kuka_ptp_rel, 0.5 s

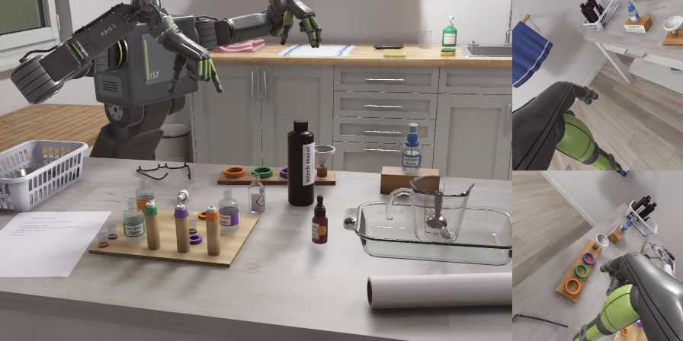R joints 82 60 -51 126 88 -86 28, 400 -186 232, -1 0 -100, 81 58 -1, 72, tips 15 -12 123, 16 106 124, 6 43 74, -10 40 66, -21 39 60. L joints 100 77 -58 128 89 -98 49, 367 303 286, 0 0 -100, -100 0 0, 96, tips 15 12 123, 23 -106 124, 6 -106 125, -10 -40 66, -21 -39 60. Torso joints 419. Base. Camera 1418 -1221 512, -59 74 -32, 78 62 -3

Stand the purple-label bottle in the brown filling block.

R: GRIP(71.5)
SET_base({forward -1.7, left -13.8, turn_left 2.92})
